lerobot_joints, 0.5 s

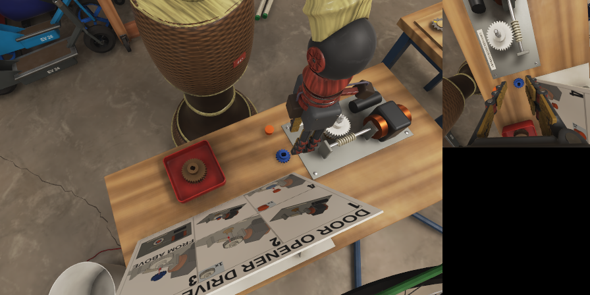R joints 19 23 16 108 1 33 108, 532 -165 96, 1 1 -100, 79 -61 0, 45. Torso joints 264. Camera 601 -447 643, -31 24 -92, 73 68 -7
{"j1.pos": 18.7, "j2.pos": 23.3, "j3.pos": 15.6, "j4.pos": 107.9, "j5.pos": 1.2, "j6.pos": 32.6, "j7.pos": 107.9, "grip.pos": 34, "t1.pos": 264.0}

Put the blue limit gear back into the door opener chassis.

{"j1.pos": 21.1, "j2.pos": 26.4, "j3.pos": 17.7, "j4.pos": 107.0, "j5.pos": 0.2, "j6.pos": 28.2, "j7.pos": 114.8, "grip.pos": 34, "t1.pos": 264.0}
